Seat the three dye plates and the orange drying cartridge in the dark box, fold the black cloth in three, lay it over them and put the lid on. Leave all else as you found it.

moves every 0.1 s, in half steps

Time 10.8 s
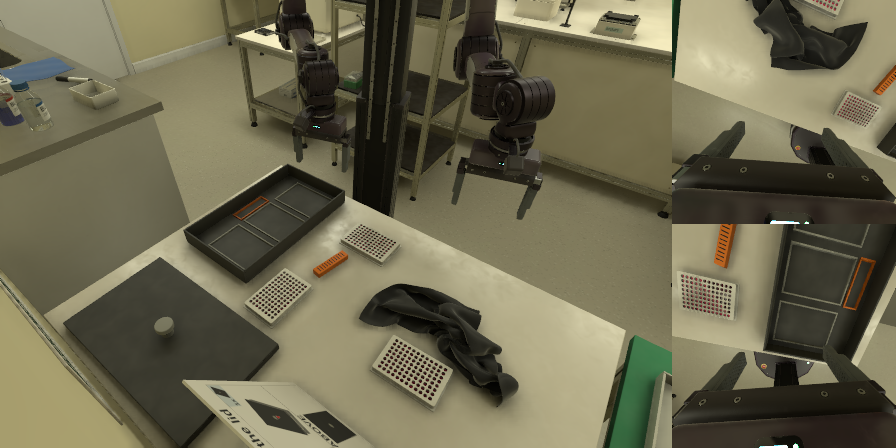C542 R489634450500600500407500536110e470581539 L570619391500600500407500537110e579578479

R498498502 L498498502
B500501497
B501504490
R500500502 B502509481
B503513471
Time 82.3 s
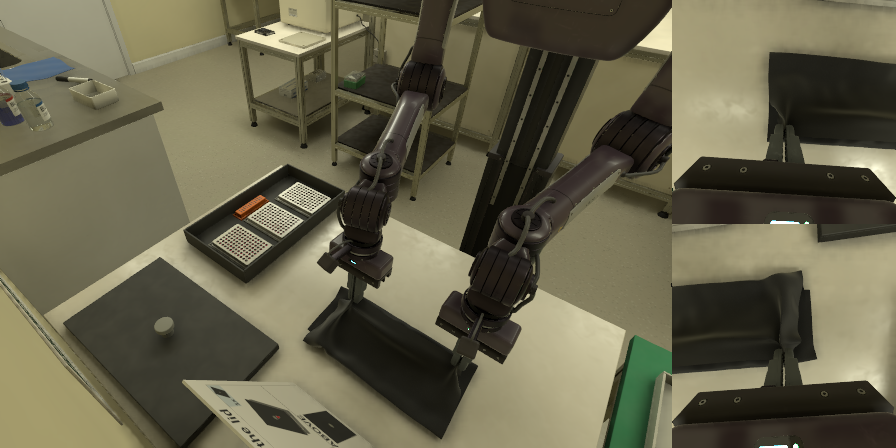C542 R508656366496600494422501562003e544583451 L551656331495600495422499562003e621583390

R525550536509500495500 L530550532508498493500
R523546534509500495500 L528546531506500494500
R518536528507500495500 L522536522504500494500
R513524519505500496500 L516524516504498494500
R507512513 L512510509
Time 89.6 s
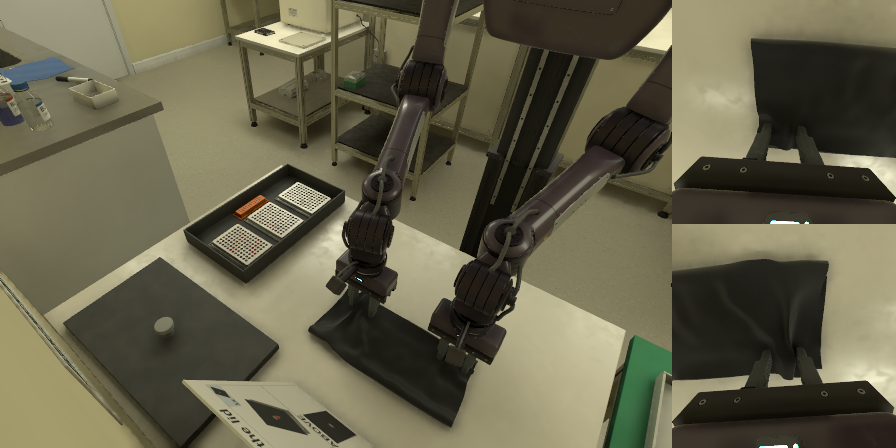C542 R512666367499600500420500560035e543582446 L551666337500600499420501559035e618582390

R512508498499500498490 L495508510503500501490e500500494
R512508498499500498490 L495508510502500499490
R512508498 L497508510502500499490
R510508499502500499490 L497508510503500501490
R507508502502500499490 L498506507501500502490
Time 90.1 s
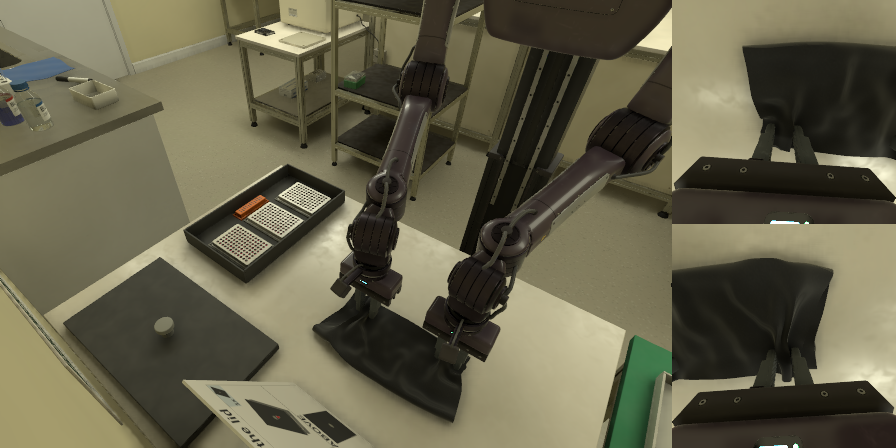C542 R514666365499600500420499560021e543581445 L549666338500600499419501559025e618581389

L500508506501500502490e506502492
R503508503499500498492 L502508506503500501490e509502488
R509508501499500498492 L500508506502500499492e501500491
R510508499 L495508510502500499492e494498496
R508508499 L495508510503502501492e494496500
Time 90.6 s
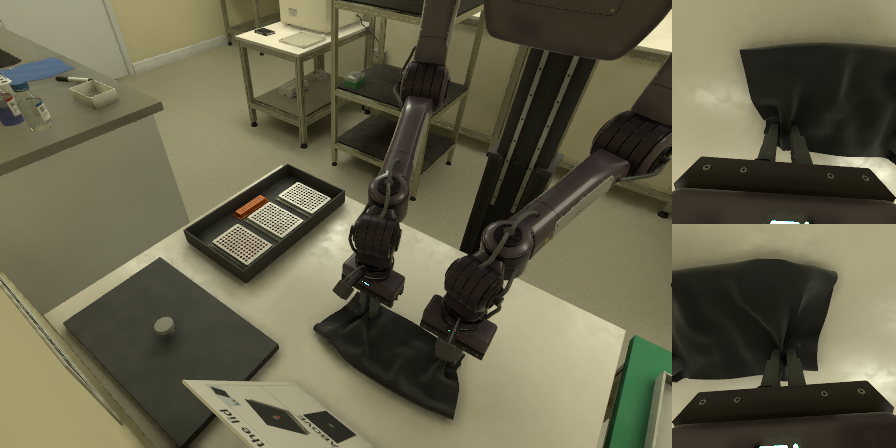C542 R515666364500600500420500560008e544582445 L548666339500600499419501559016e619582387

R505508502
L502508506500500500495
L504508505500500500495
L503508503502500499495
hold
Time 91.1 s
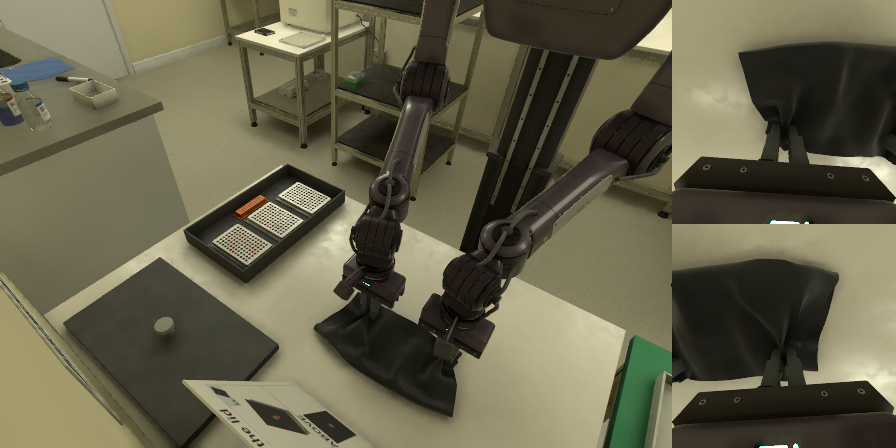C542 R515666364500600500420500560008e544581445 L548666339500600499420500559011e618581387

hold
L504508505501500502500
hold
hold
hold
hold
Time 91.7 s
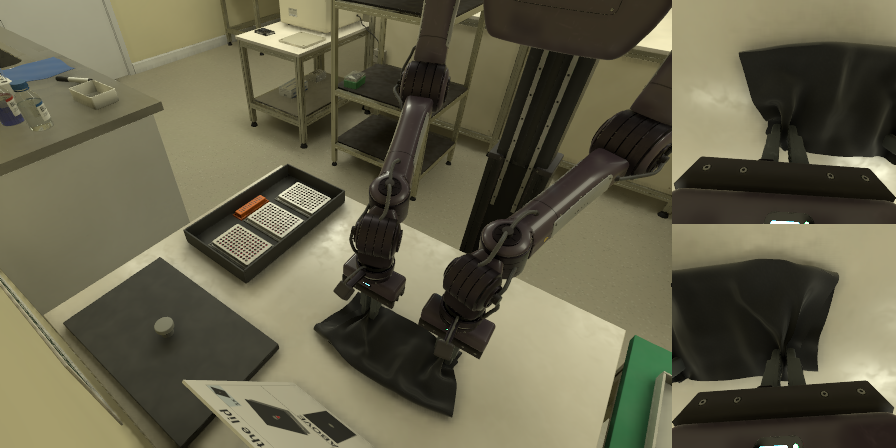C542 R515666364500600500420500560008e544581445 L548666339500600499419500559010e619581387

R506498504500498500500 L504498505
R506486504 L502486506500500500500
R503466503497500503495 L501466504497500503500
R505446502495502504500 L503444501495502504500
R509430507493504505500 L505430502493504505500
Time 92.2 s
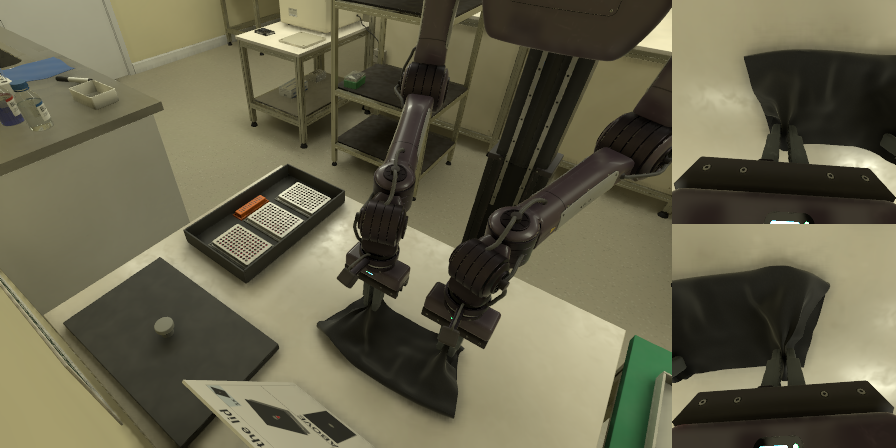C542 R516658364498600497420500560007e545583449 L548657340497600497420500560010e623583390

R510420509492508507500 L503420503492506507500
R513416512491510510500 L503418501490510508500
R515416514489514510500 L504418501488514508500
R521424518489518510500 L506422500489520510500
R529430522489522512500 L507430502489522512500
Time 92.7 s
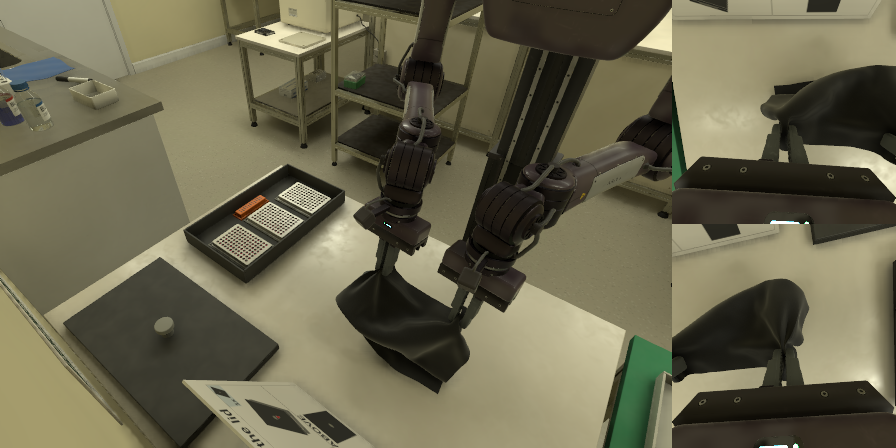C542 R521636368487598488429500570005e545585462 L549635340487598488429499570010e633585392

R534436524489526512500 L508438504489526512500
R537440527489528512500 L507442502489528512500
R540446529489530512500 L507446502489528512500
R542452528489530510500 L508450504487530511500
R541462526487530507500 L504462505487530507500
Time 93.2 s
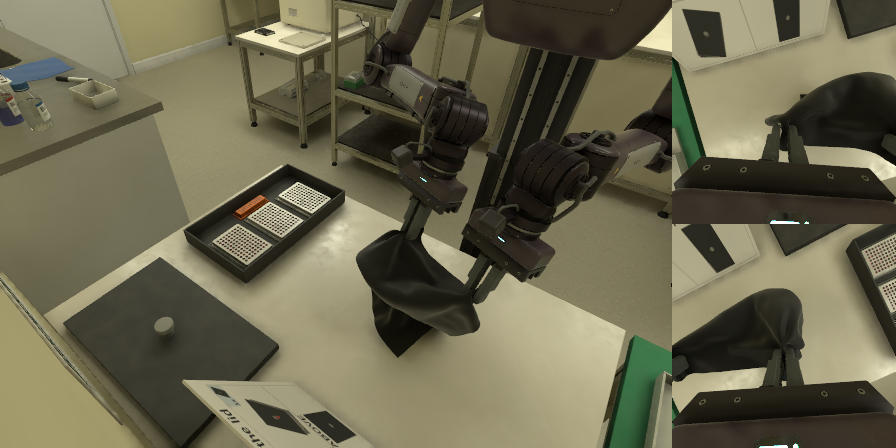C542 R531620375472595482450502587005e527582471 L550620341473595483451502587010e639586399

R542472523488530502500 L502472506486530503500
R541480522487532500500 L501480508485530501500
R543484521485532501500e464482487 L503484508487530500500
R541486520487530498500e469482483 L500486506487528500500
R536486519487526498500e474484480 L500488506487526500500
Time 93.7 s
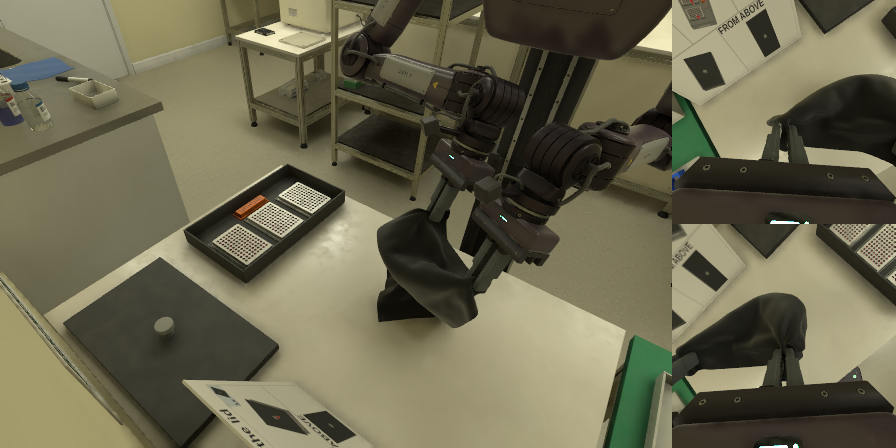C542 R542616381467592479477513596005e514575468 L550615342467592479477513596010e643586400

R528490514491520499500e481488481 L502492506489520500500
R518494510496512499500 L501494504494512500500
R510496505497506499500 L501496504
L501498502500502500500
hold
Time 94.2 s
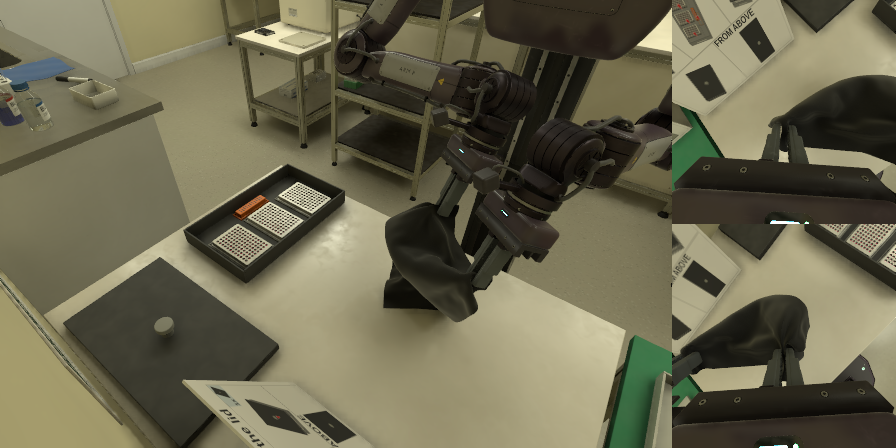C542 R546615383466591479485517597005e511573465 L550614343465591479485517597010e644586401

hold
hold
hold
hold
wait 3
Le494500489
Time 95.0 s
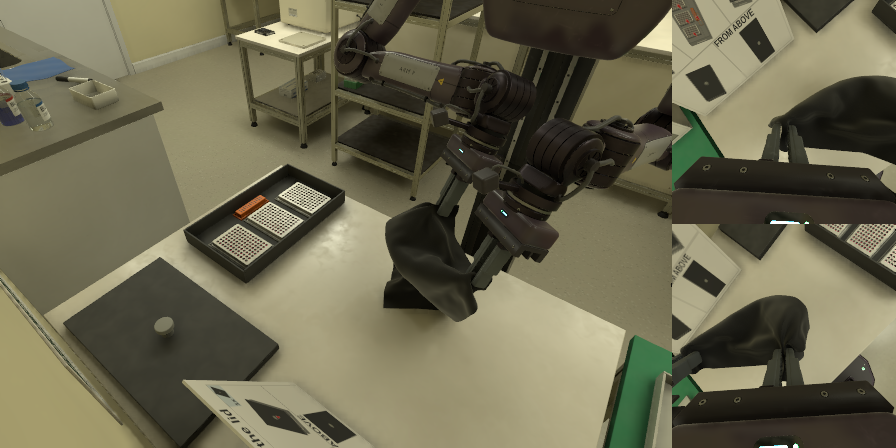C542 R545615383466591479485517597005e511573465 L550614343465591479485517597010e644586401

hold
Le489500487
hold
Le485500482
Le484500478
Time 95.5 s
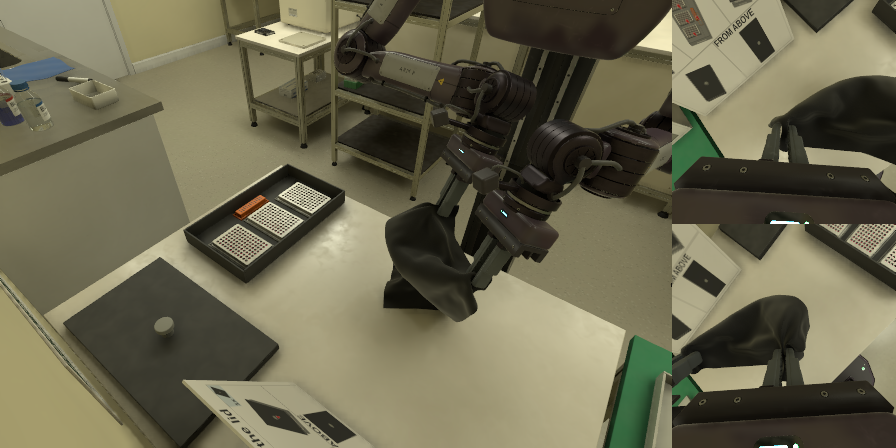C542 R545615383466591479485517597005e511573465 L550614343465591479485517597010e642586397

Le485500476
Le485498476
Le486498471
L501498502e487496469
R501500497 L501498497500498500500e489496470
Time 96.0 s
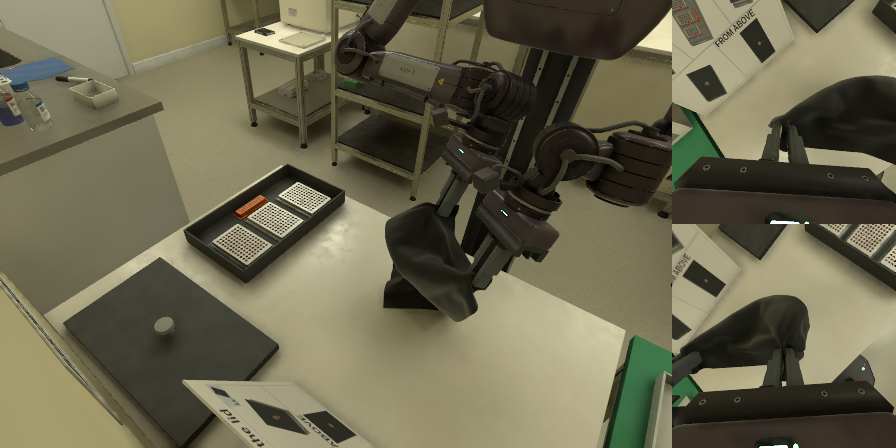C542 R545615383466591479485517597005e511573465 L550614343465591479485517597010e640585389

R499500485501494502500 L506498487500494500500e495498480
R495500468501488502500 L512500475503488501500e498498488
R490500446501480502500 L518500460503480503500e502498487
R488500434503474503500 L520502448503474503500e505498483
R488500428503472503500 L522500441503472503500e504496482
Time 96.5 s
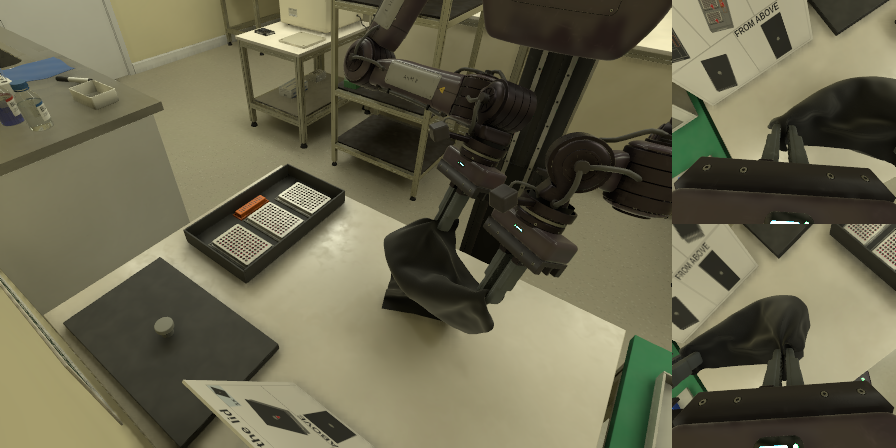C542 R543615371467591476470514594005e518577461 L553615334467591476471515594010e640585385

R487502426501472504500 L524500441503472503500e505494479
R487502426501472504500 L524500443503472503500e505496477
R486500429503472503500 L524500443501472504500e503494478
R486500429503472503500 L523500443501472504500e502494476
R486502435501474504500 L519502451503472503500e500494477
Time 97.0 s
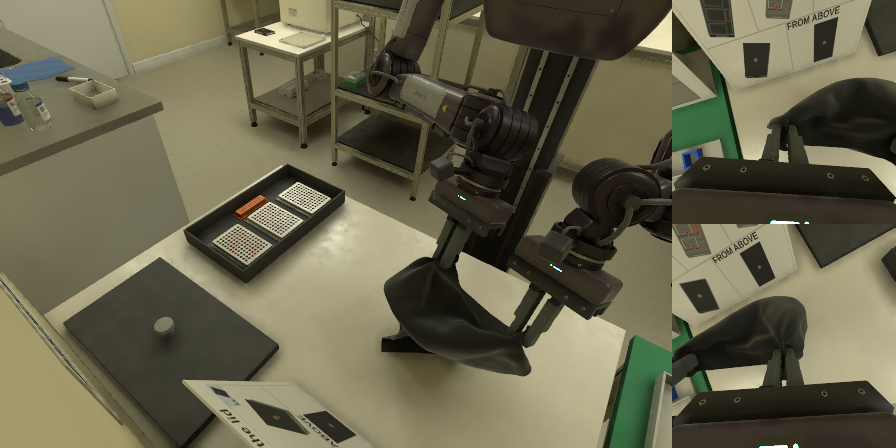C542 R539616350472592471446510584005e530580452 L560616317472591470446510583010e641584380

R482506453503478501500 L512506466503478501500
R477512483504484499500 L499512490504484499500
R471522521503492497500 L481522524505492496500
R464530549504498494500 L466528548504500494500
R462534560504502494500 L460530556504502494500
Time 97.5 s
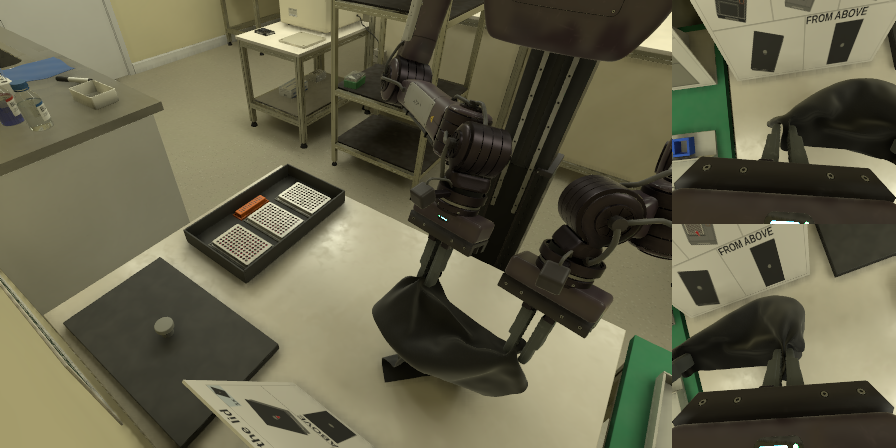C542 R532621348477593472437508577005e536583454 L557621317477593471436508577010e640583377

R464534559507502495500 L459532559506502494500
R463534557507502495500 L461534558507504495500
R465534557506502494500 L462534556507504495500
R465534559506502494500 L462534556506502494500
R464532559507502495500 L460532556506502494500
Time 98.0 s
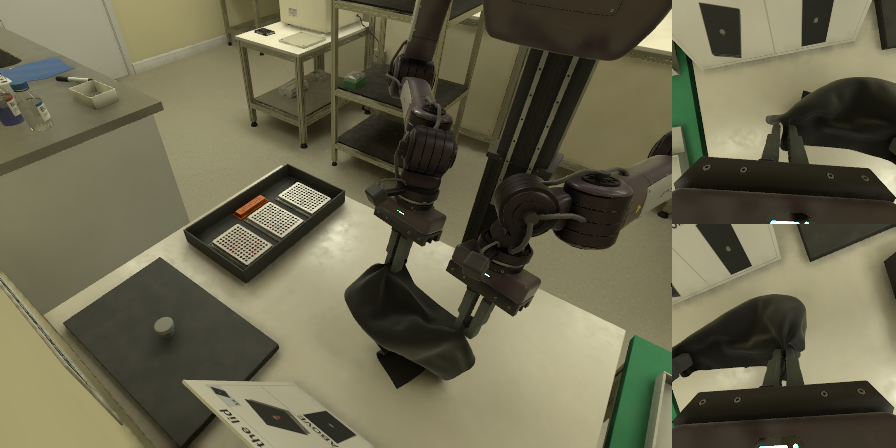C542 R522631364482596478439507579005e542585467 L546631332482596478438507578010e636582376

R460534556507502495500 L458532555507502495500
R456534549507502495500 L454532550507502495500
R451534541507500495500 L451532542507500495500
R444532534507498495500 L447532537505498496500
R444532532505496496500 L445532536506498498500
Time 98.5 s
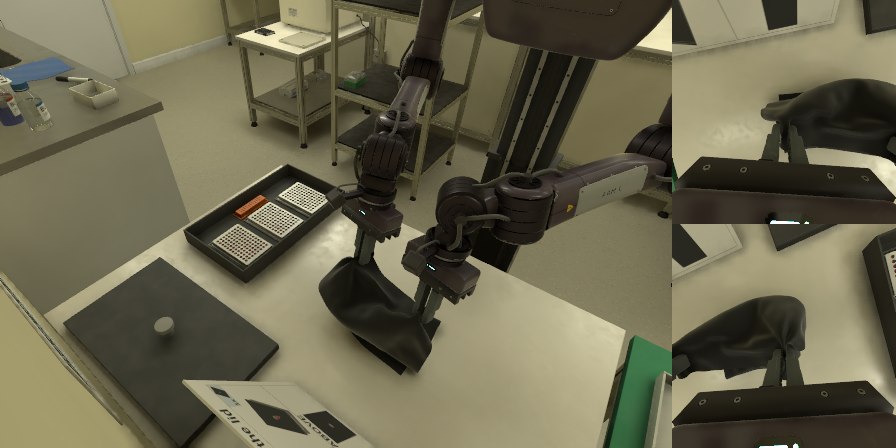C542 R508641377487598484439505579005e548586470 L533640345487598484439505579010e624580375

R446532534505496496500 L449532535506498498500
R456532537507498495500 L456532537505498496500
R469532538507500495500 L470532542507498495500
R490534544508500497500 L492532545507500495500
R510534547507500495500 L510532547507502495500
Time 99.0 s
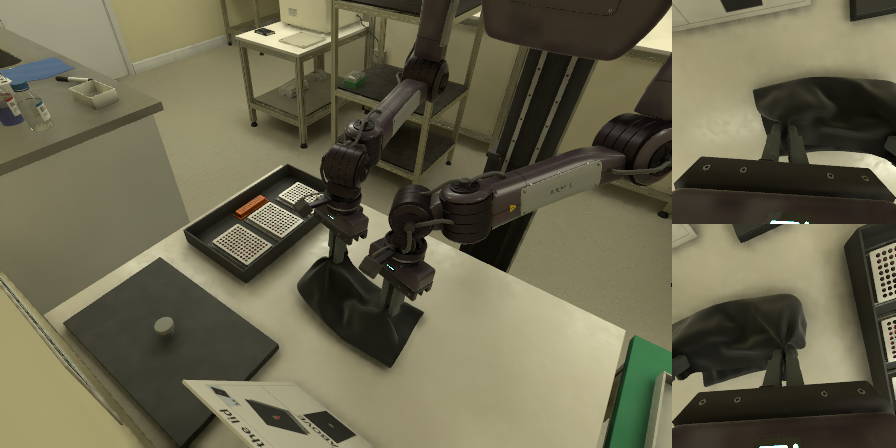C542 R498651387492599490438503578005e550586470 L522650355492599489438503578010e612577377

R520532550507502495500 L518534547507502495500
R522534550507502495500 L521534548507502495500
R521534548507502495500 L519534548507502495500
R522534550506502494500 L519534548507502495500
R522534550506502494500 L518534547507502495500e493498509
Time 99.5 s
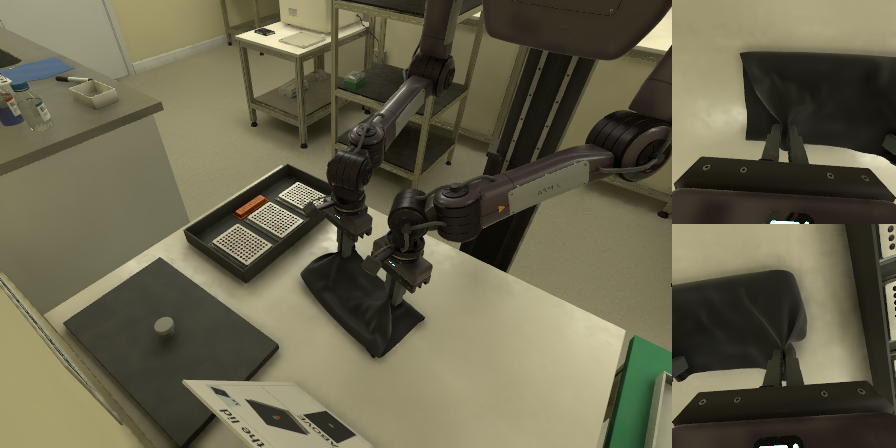C542 R503660401497600496440501580005e555586476 L527660368497600496440501580010e613578382

R520530544507502495500 L516530541507502495500e488494502
R516522533 L515522531505502496500e487496500
R509514520504500499500 L509512520503500497500e492498501
R505506509 L505504509502500499500e494498500
hold
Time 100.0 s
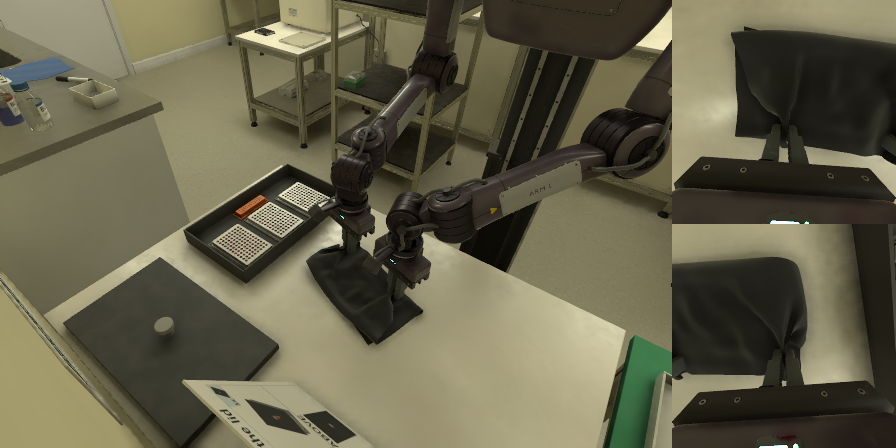C542 R506666408500600500440500580005e557585479 L529666376500600500440500580010e611578382

hold
hold
L502498499500500500518
L504496499500500500534
L506494494
L511494488501500502540
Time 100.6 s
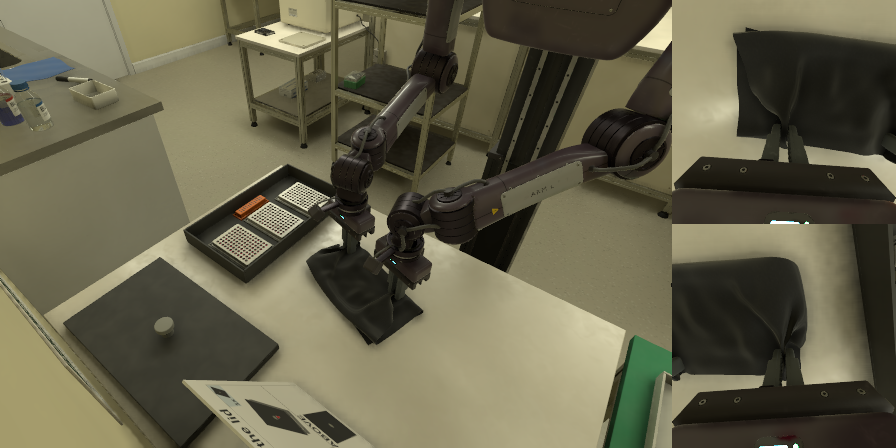C542 R506666408500600500440500580005e557585479 L530665375500600500440500580010e612578382

L509496484503500501540
L506498481503500501536
L503498480
L502498482501500502500
L500498489
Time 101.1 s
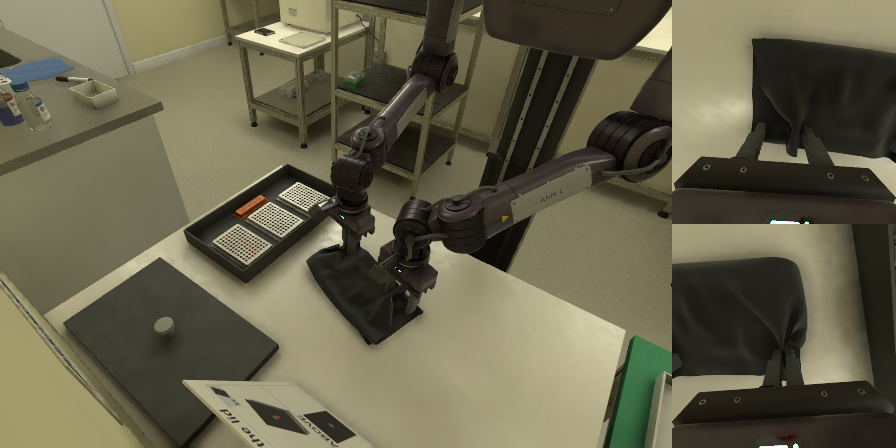C542 R506666408500600500440500580005e557585479 L531665370498600502441498580055e613578380

L501500496
L500500500
hold
hold
hold
L502502499
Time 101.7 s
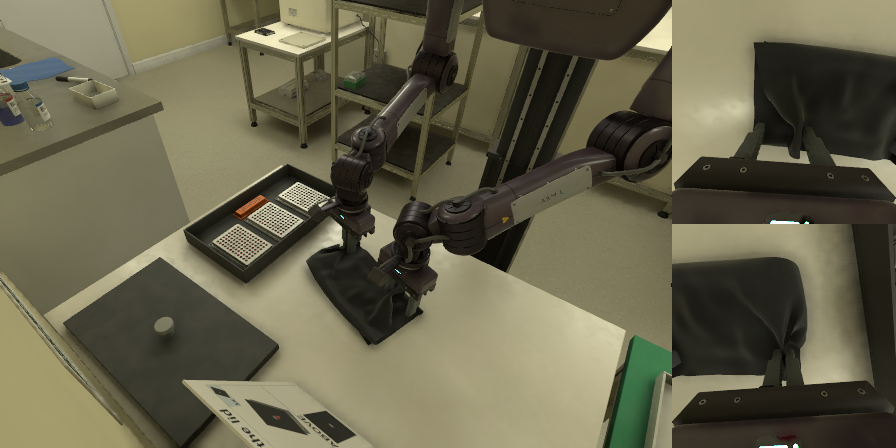C542 R506666408500600500440500580005e557585479 L531665369498600502441497580055e613578380

L502508499
L503510501
L503510501
hold
L503506503502500499490
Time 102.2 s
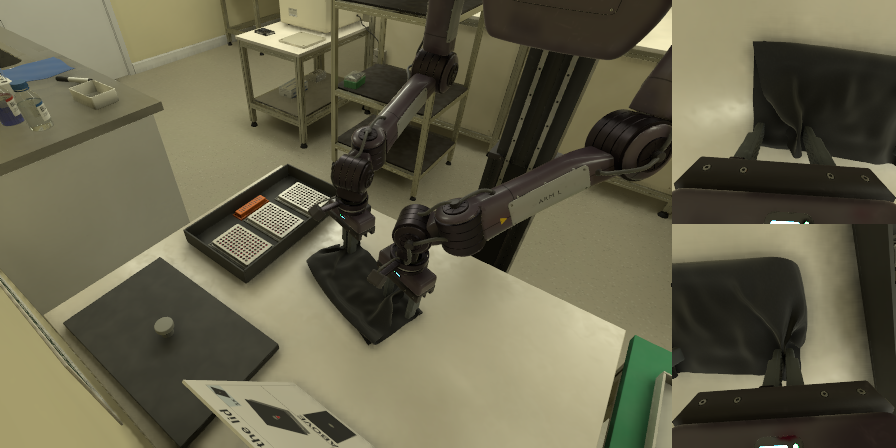C542 R506666408500600500440500580005e557585479 L530666369498600501440498580055e611577380

L500506506
L497506510503500501490
L496506512
L496506512503500503490
L496506512503500503490
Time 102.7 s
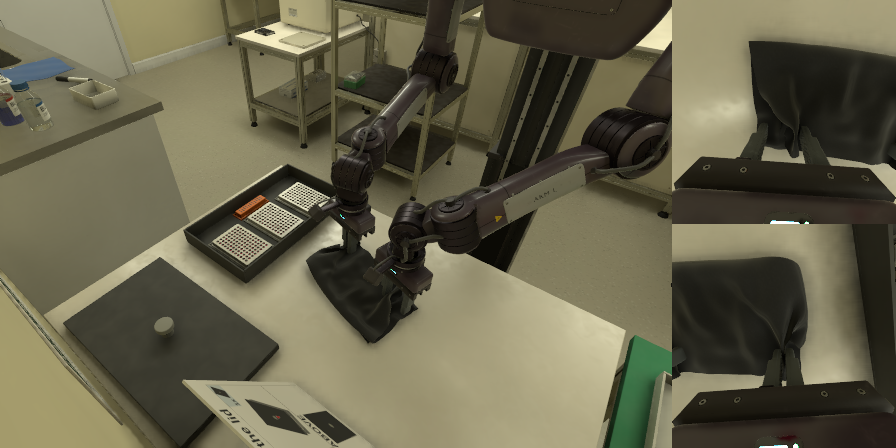C542 R506666408500600500440500580005e557585479 L529666371498600502440498580045e610577380

L496506512503500503490
L496506512503500503490
L498506513e490494497
L498506513e487492494
L498506511503500501490e486492496
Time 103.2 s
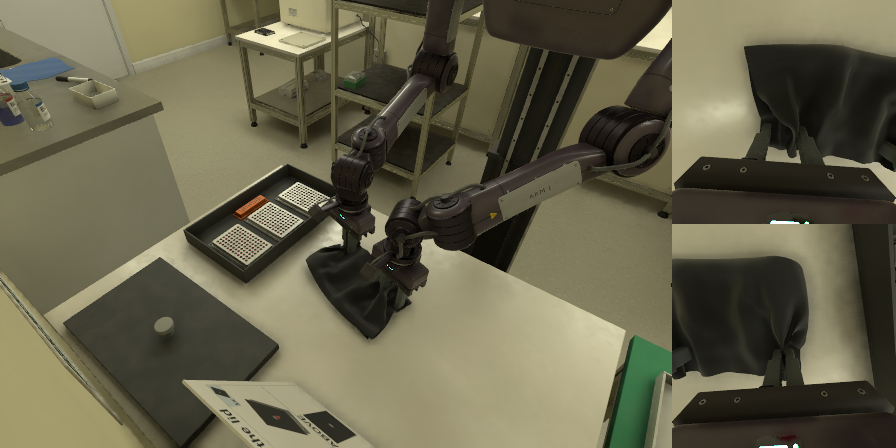C542 R506666408500600500440500580005e557585479 L527666374497600502440496580035e608576380

L501506508503500501490e491496499
L504506505503500501490e494500500
L505506502502500499490e496500501
L504506501502500499490
L503506503503500501492
